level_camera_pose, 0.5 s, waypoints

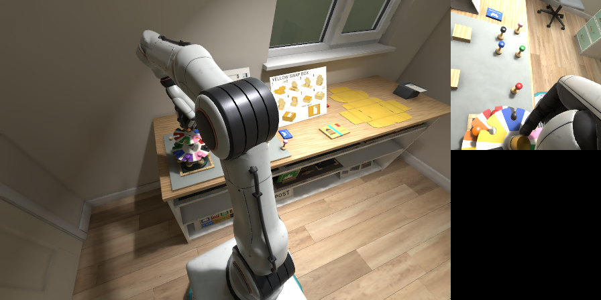R -154 449 575, -30 95 9, 93 31 -20, 12, tips 22 43 177, 22 89 178, 9 64 89, -14 61 80, -31 59 72. Camera 688, 0 72 69, 100 0 0
R461612394470595509593531480012t500500500i500500500m500500500r500500500l500500500

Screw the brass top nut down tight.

R461613393489595529531531410000t501503499i500497499m500500501l501500501
